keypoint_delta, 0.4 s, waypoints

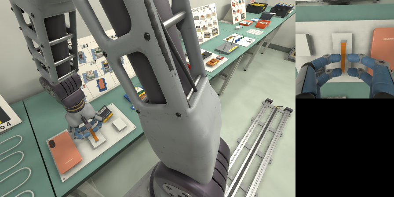R -239 480 297, 0 100 0, -74 0 -68, 11, tips 18 -14 129, 18 13 128, -18 14 128, -18 -14 129. Camera 519, 0 70 71, 100 0 0

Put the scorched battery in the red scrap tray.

R501486501507500506494500494t500496502i500505503m500504503r500496502
